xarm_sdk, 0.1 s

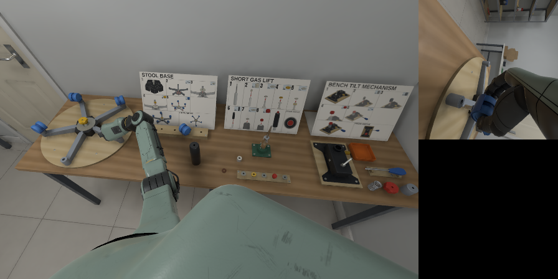R 776 -341 885, 75 -33 -58, 41 91 0, 41, tips 19 24 149, 31 84 150, 9 84 150, -13 52 67. Base. Head -61 54. Camera 66 -64 1625, 29 -51 -81, -87 -49 0
arm.set_servo_cartesian([776.4, -341.4, 885.0, 179.6, 54.9, 155.5])
arm.set_gripper_position(301)
arm.move_thumb(19.4, 24.2, 148.6)
arm.move_index(31.2, 84.0, 149.9)
arm.move_middle(8.8, 84.1, 149.7)
arm.move_ring(-13.5, 52.2, 66.8)
base.move(0.0, 0.0, 0.0)
head.move(-60.7, 54.4)

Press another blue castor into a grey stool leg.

arm.set_servo_cartesian([770.9, -337.8, 878.8, 179.6, 54.9, 155.5])
arm.set_gripper_position(192)
arm.move_thumb(22.5, 56.5, 140.4)
arm.move_index(28.9, 69.7, 146.6)
arm.move_middle(7.8, 68.0, 143.7)
arm.move_ring(-13.5, 52.3, 66.7)
